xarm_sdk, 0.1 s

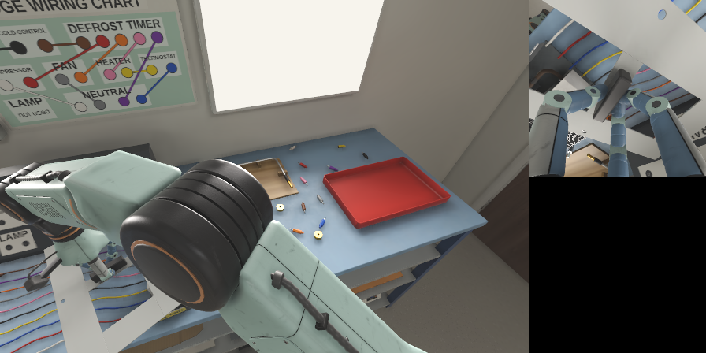R 406 458 109, 1 1 -100, 91 42 1, 7, tips 0 -22 146, 4 4 145, -5 4 145. Base. Camera 55 185 633, 69 -22 -69, -30 -95 0
arm.set_servo_cartesian([405.6, 458.1, 108.6, 179.4, -0.2, 114.6])
arm.set_gripper_position(39)
arm.move_thumb(0.0, -21.6, 145.6)
arm.move_index(4.4, 3.9, 145.5)
arm.move_middle(-5.1, 3.9, 144.8)
base.move(0.0, 0.0, 0.0)

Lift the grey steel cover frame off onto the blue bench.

arm.set_servo_cartesian([405.5, 490.5, 109.6, 179.3, -0.3, 105.4])
arm.set_gripper_position(229)
arm.move_thumb(0.0, 11.6, 124.5)
arm.move_index(-31.4, -18.1, 105.5)
arm.move_middle(29.3, -17.0, 106.8)
base.move(-0.1, 0.1, 0.0)
